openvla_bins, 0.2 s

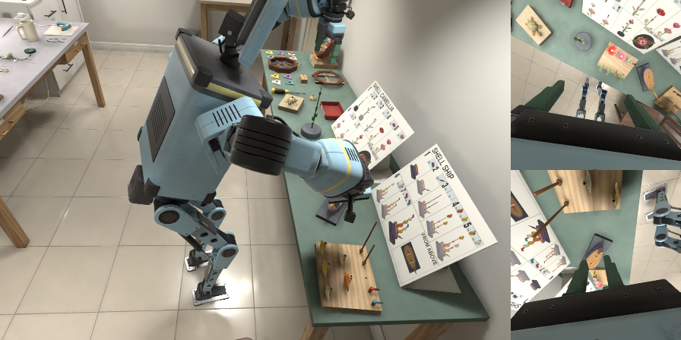R 265 98 955, 11 42 90, -99 13 6, 29. L 263 -438 1194, -8 74 66, 33 65 -69, 110. Base. Camera 890, 8 -74 -66

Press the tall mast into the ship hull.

150 127 109 102 114 130 67 128 128 128 128 128 128 255 128 128 128
